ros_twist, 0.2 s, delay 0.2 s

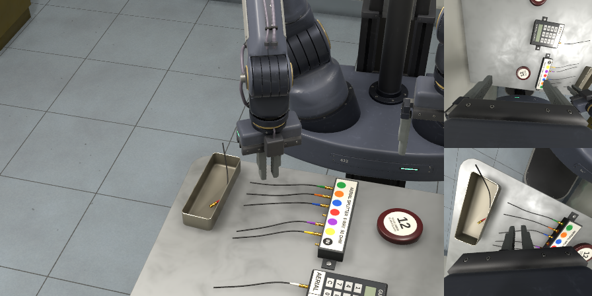R 373 -211 75, -2 0 -100, -44 90 1, 13. L 485 79 272, 0 0 -100, 0 -100 0, 110. Camera 1387 -39 1038, -73 -19 -66, -22 98 -4

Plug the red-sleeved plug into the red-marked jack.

right_twist: {linear: {x: 0.031, y: -0.066, z: 0.000}, angular: {x: 0.01, y: 0.02, z: -0.79}}
right_gripper: {position: 0.013}
left_twist: {linear: {x: 0.000, y: 0.000, z: 0.000}, angular: {x: 0.00, y: 0.00, z: 0.00}}
left_gripper: {position: 0.110}
